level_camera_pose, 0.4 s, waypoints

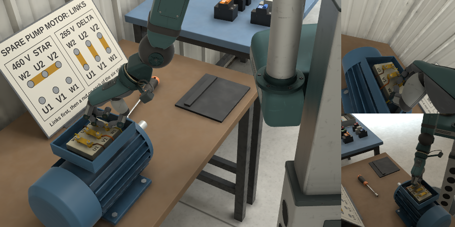R -195 666 762, -10 99 -6, -99 -10 9, 2, tips 20 34 105, 18 58 108, 7 44 72. Base. Camera 868, -4 64 77, 100 6 0
R451666440490599494401490509002t500500500i500500500m500500500 B500500500

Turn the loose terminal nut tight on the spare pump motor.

R451666441490599494401490510001t488502500i509499500m500500499
